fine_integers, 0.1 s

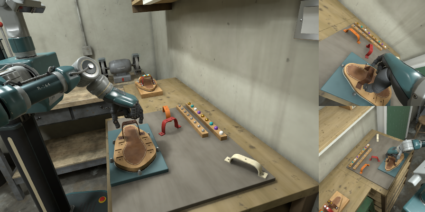R 444 -198 98, 0 -1 -100, 97 22 0, 42, tips 15 7 124, 15 86 125, 6 43 71, -10 40 61, -22 39 55. Base. Camera 560 -780 415, -1 91 -41, 100 -2 -8
44368,-19778,9819,19521,24543,-104,4222,1548,727,12439,1528,8600,12516,614,4298,7133,-994,3993,6147,-2184,3929,5545,0,0,0

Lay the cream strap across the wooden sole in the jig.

45531,-20262,12570,19849,24296,-102,5941,1548,-573,12439,1528,9900,12516,614,4324,7266,-1001,4075,6379,-2139,3863,5692,-9,-19,1
